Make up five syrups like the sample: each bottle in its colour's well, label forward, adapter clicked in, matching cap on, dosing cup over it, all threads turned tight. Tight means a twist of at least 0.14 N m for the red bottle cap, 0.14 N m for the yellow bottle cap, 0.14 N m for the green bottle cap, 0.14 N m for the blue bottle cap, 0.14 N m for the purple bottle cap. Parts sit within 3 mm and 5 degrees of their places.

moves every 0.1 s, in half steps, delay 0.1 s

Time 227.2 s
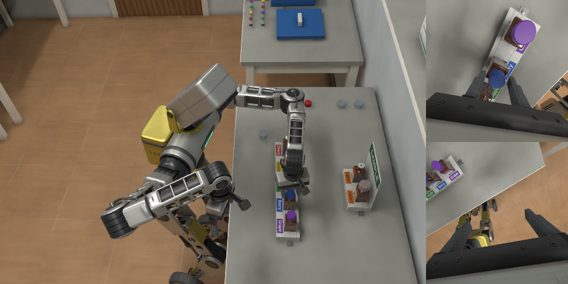C550 R482790417500600500463500407110e416752397 L543841470500600501401500484046e549792541

L516444555500468500500
L526466596500444500506
L532488621499426501500
L532506624500416500500
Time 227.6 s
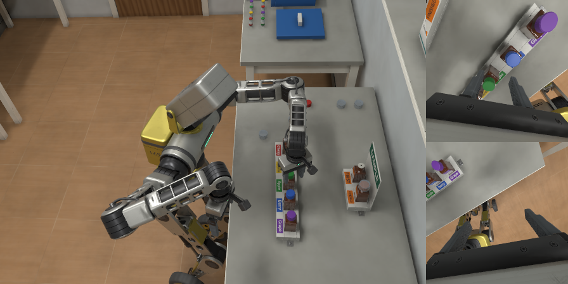C550 R482790417500600500463500407110e415752396 L547833484501600500410501457052e551788552

L531516623500406500500
L531518620501400501500e476508619
L531516617501398501500e467506611
L531516611500398500500e460506601
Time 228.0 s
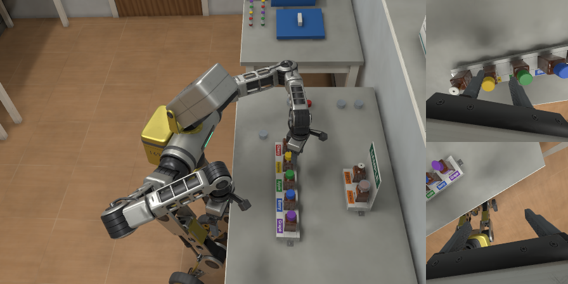C550 R482790417500600500463500407110e416752396 L554836513500600500468500405052e546791584

L528516606500398500500e456508591
L528516603500398500500e450504585
L528516603500398500500e447506577
L527514602500396500500
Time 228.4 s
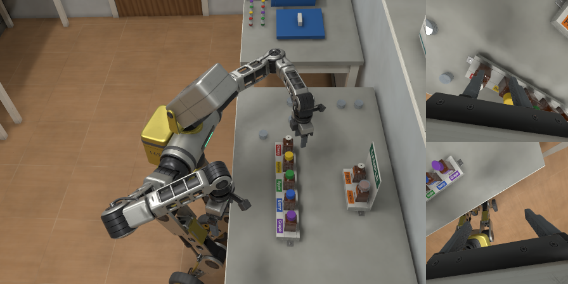C550 R482790417500600500463500407110e416752397 L560839533500600500534499406052e539792599

L527514602501396501500
L528514603501398501500
L529516604501398499500
L528516606501398499500
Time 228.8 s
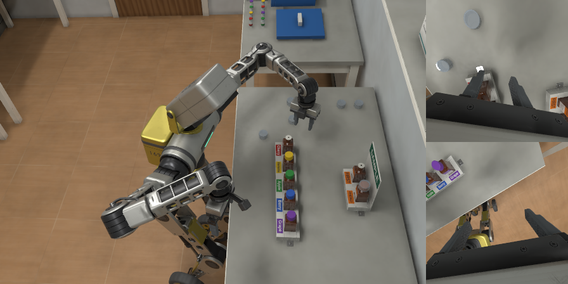C550 R482790417500600500463500407110e416752397 L566843558500600500594500465052e523794616

L529514610500398500500
L531516614500400500500
L532518618501402499500
L531522620501406499500
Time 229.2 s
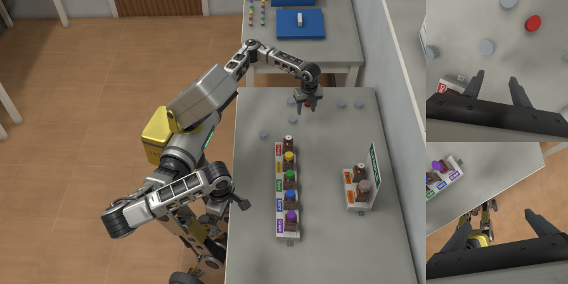C550 R482790417500600500463500407110e416752397 L573846583500600500592500538052e513795623

L532526618500414500500
L529532613500426500500
L523538585501446499500
L515540554501466499500
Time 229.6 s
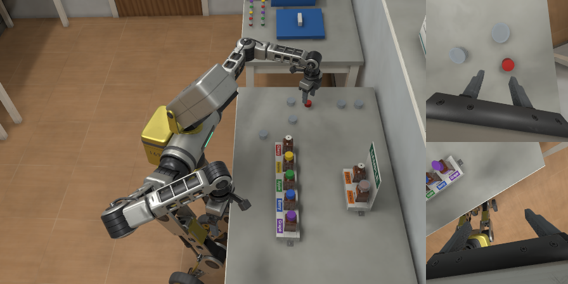C550 R482790418500600500463500407110e416752397 L579853606500600500559500581052e509795625

L507526524500484500500
hold
hold
hold
